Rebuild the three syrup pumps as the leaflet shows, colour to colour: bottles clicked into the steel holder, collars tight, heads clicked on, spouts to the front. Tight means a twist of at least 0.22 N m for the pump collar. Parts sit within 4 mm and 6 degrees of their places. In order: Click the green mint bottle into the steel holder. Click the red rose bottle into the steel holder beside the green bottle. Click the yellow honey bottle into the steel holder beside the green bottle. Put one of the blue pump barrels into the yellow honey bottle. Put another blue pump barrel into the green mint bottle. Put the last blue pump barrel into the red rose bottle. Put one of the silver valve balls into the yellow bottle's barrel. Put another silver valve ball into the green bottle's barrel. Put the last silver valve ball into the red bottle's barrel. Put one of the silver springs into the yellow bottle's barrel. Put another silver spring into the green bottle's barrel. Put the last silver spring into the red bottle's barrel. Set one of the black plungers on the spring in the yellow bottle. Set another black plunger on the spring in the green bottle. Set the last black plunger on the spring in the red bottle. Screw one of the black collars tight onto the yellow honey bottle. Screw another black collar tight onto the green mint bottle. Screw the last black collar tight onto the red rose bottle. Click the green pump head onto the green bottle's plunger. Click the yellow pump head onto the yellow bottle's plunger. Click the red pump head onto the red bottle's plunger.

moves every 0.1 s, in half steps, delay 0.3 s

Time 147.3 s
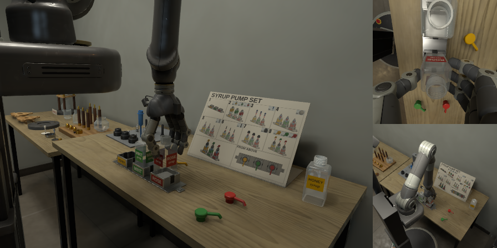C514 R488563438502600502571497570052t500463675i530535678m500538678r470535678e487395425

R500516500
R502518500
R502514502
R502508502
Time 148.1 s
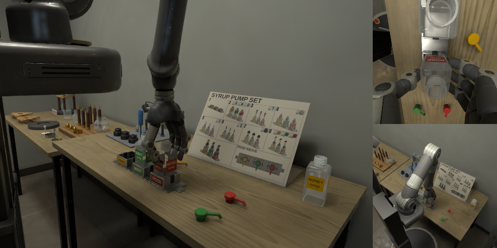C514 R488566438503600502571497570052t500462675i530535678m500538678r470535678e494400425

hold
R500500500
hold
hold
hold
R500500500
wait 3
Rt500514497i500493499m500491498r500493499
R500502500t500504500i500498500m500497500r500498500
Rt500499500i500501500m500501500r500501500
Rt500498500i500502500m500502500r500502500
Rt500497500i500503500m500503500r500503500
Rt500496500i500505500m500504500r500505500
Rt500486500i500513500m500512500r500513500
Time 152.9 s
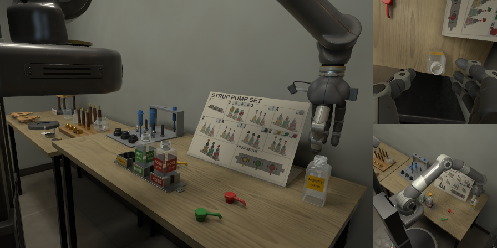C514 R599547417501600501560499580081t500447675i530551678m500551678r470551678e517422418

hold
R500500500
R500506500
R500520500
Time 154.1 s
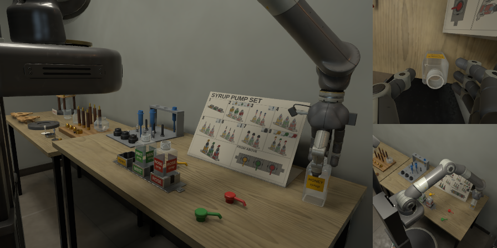C514 R600564417501600501559498580081t500447675i530551678m500551678r470551678e522433418

hold
hold
hold
Rt500506501i500494500m500494500r500494500
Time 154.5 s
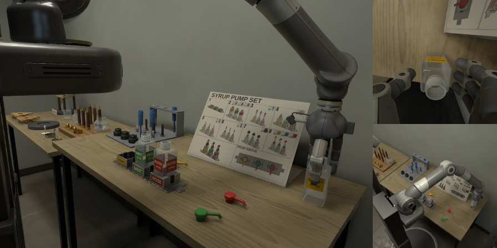C514 R600568417501600501559498580081t500447675i530551678m500551678r470551678e523435419

Rt500512501i500488500m500488500r500488500
Rt500512500i500488500r500488500
Rt500512500i500488500m500488500r500488500
Rt500505499i500498500m500497499r500497500
Rt500515497i500492499m500491498r500492499
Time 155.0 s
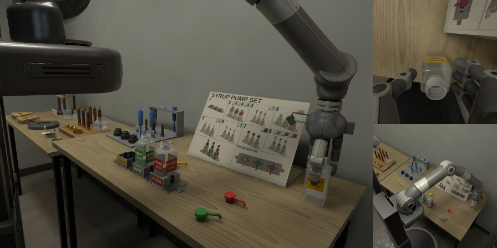C514 R600568417502600501559498580067t500453676i530544678m500544679r470544678e523435419

Rt500524493i500488497m500486497r500488497
Rt500528491i500486496m500483496r500486496
Rt500527492i500486497m500481496r500485497
Rt500525493i500487497m500483496r500486497
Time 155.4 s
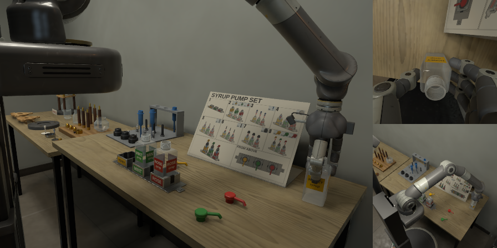C514 R600568417502600501559498580053t500462675i530536678m500538678r470536678e523435419

Rt500523494i500488498m500484497r500487498
Rt500522494i500489498r500488498
hold
R498494500t500521494i500490498m500485497r500489497
R492478504t500520495m500486497
R479462509
R451452521500502500500t500519495r500490498
R424450532
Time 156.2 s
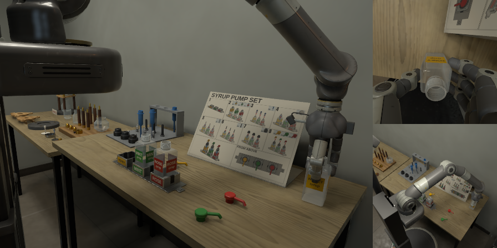C514 R599567417501600501559498580052t500462675i530535678m500538678r470535678e522433419

R412448537500502502500i500491498
R408450535500504502500
R410452535e430432526
R410452537500502502500
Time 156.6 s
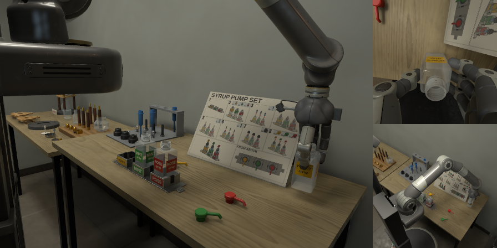C514 R587556422502600502560497580052t500462675i530535678m500538678r470535678e511418423

R408450539498502502500
R408450537498502502500
R408452537500502502500
R410452537500504502500
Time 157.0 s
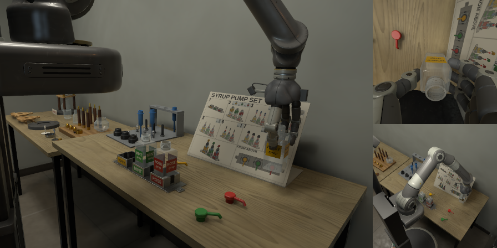C514 R567545430502600502562497578052t500462675i530535678m500538678r470535678e495402427

R410454537
R408456539498502502500e416458499
R406460539498502502500e416464497
R404468541500504502500
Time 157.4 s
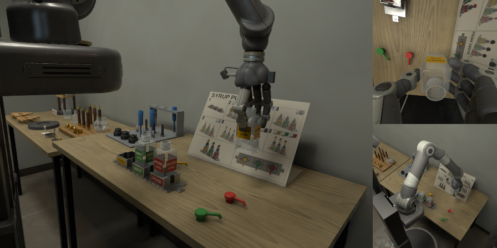C514 R546535438502600502564497577052t500462675i530535678m500538678r470535678e478390426

R402476540
R402484538498502502500
R400492540498502502500
R399498542500502502500
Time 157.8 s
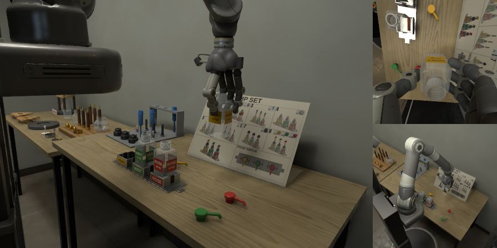C514 R525527447502600502566497575052t500462675i530535678m500538678r470535678e460382424

R399502542500502502500
R398506540500504502500e444496503
R400508540
R400508540500502500500
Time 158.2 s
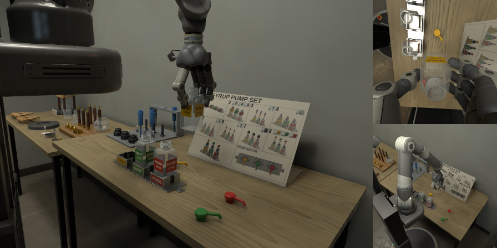C514 R503525455502600502567497574052t500462675i530535678m500538678r470535678e448379421

R400506540500502500500
R400510540500502502500
R402520540500502502500
R408532539500502500500
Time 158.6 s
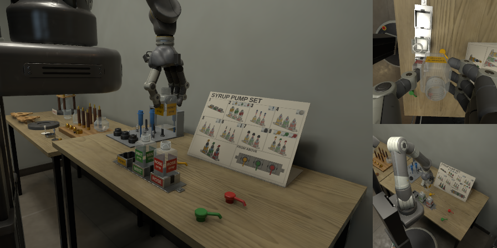C514 R480527464502600502569497573052t500462675i530535678m500538678r470535678e435378422

R420554532500502500500
R434574526502502502500
R459590516502502502500
R481590509e508552569
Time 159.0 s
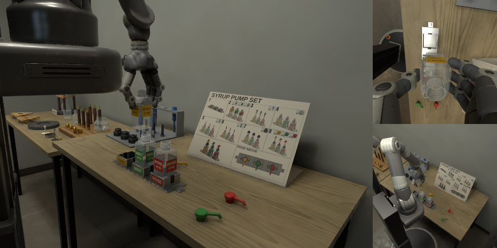C514 R459533473503600501570498571052t500462675i530535678m500538678r470535678e425383428

R496570502
R500542498
R502518498
hold
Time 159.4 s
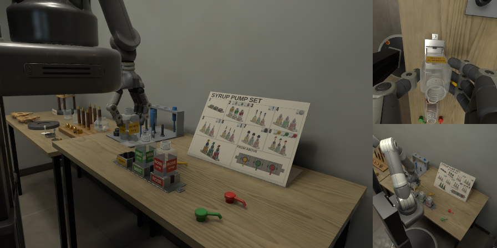C514 R451552476502600500571498571052t500462675i530535678m500538678r470535678e424394442

hold
hold
R500500500
R500504500
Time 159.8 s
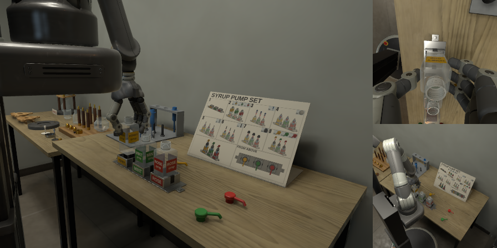C514 R451556476502600501571498571052t500462675i530535678m500538678r470535678e427395444

R500508500
R500510500
R500508500
R500508500
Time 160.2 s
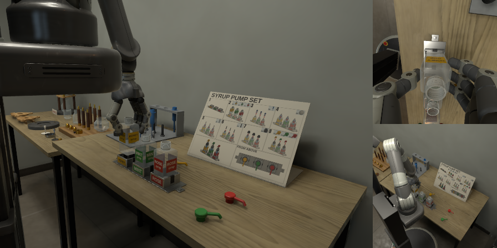C514 R451556476502600501571498571052t500462675i530535678m500538678r470535678e427396444

R500510498
R500510498
R500508500
R500508500
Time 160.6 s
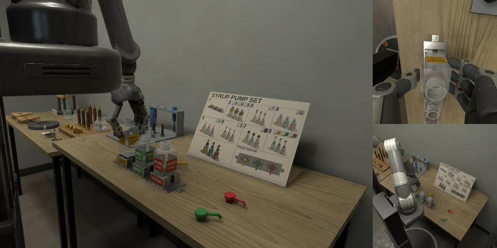C514 R451559476502600501571498571052t500462675i530535678m500538678r470535678e428397446

R500506500
R500504500
hold
hold
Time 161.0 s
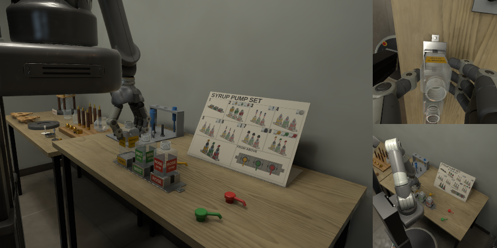C514 R451560476502600502571498571052t500462675i530535678m500538678r470535678e429398447

R500500500
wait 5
R500496500
R500492500
hold
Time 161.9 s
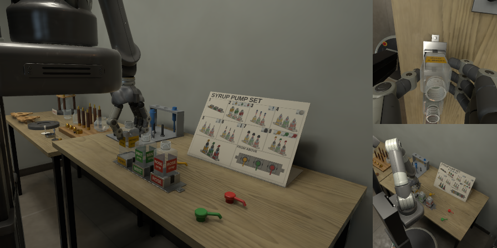C514 R451560476502600501571498571052t500462675i530535678m500538678r470535678e429398447

hold
R500498500
hold
hold
